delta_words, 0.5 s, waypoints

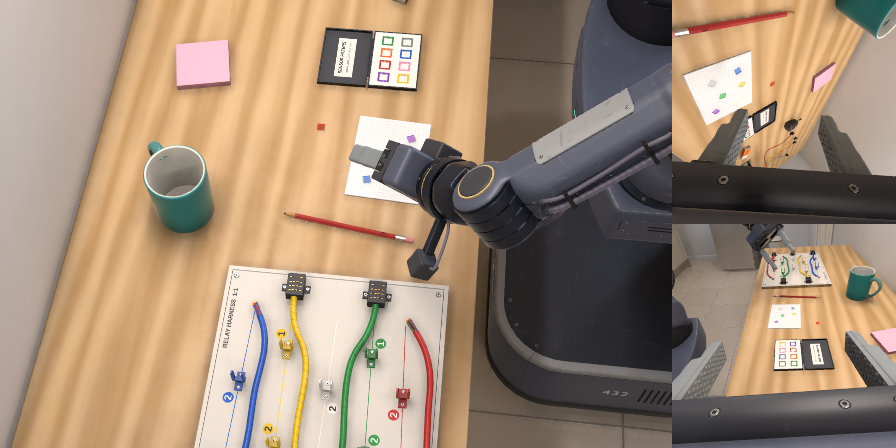R 74 937 1122, -10 30 -95, -99 -4 9, 110. L 25 1018 652, -48 63 61, -75 -65 7, 65. Camera 1165, -3 87 49, 100 3 0

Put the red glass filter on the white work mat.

R right 0 tipaway 0 L left 19 down 17 away 47 tipnear 15 cw 15 tipleft 4 close 9
